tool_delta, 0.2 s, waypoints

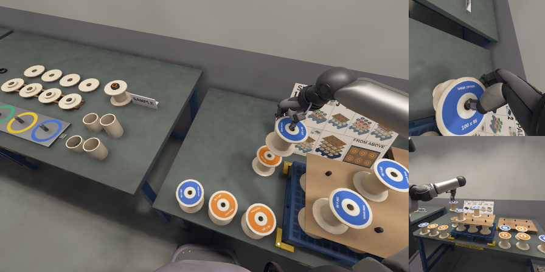R 253 461 362, 15 97 -22, -43 26 87, 19, tips 13 20 104, 17 53 104, 3 49 105, -11 48 102. Base. Camera 757, 0 82 57, 100 0 0

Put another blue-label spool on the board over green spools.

R464444512504499500485t500511497i500496499m500498499r500500500 B500500500
